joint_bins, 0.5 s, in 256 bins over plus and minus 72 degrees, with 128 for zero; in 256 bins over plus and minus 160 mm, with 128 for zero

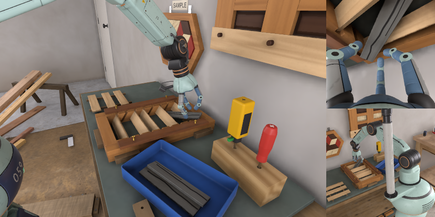R joints -11 56 71 -22 35 -3, 671 84 850, 28 -14 -95, 84 52 17, 41, tips 0 -54 146, 14 8 147, -14 8 147. Torso joints 303. Base. Camera 268 -468 1207, 39 79 -47, 90 -44 0

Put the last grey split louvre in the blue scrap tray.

128 132 124 127 129 128 73 128 128 128 128 128 128 128 128 128 128 128 128 128
